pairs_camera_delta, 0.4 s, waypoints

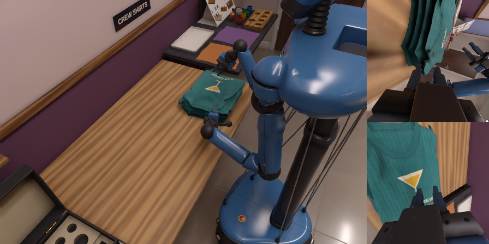R 195 -293 1623, -45 45 77, -76 -64 -7, 26. L 177 -38 1516, 27 -37 89, 7 -91 -40, 32. Base. Camera 1144, -3 -71 -70

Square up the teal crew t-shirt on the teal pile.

R: position x=+0 y=+0 z=+0 | L: position x=-152 y=-36 z=+33 rotation rx=+0.5 ry=+8.0 rz=+8.0 grip=+4 | base forward=+0 left=+0 turn_left=+0.0
